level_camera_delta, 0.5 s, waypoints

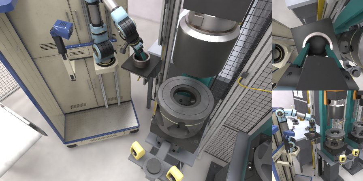R 29 662 821, 30 93 24, 62 0 -79, 58. Camera 1789, 0 76 65, 100 0 0

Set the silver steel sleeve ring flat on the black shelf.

R500506502498500499491
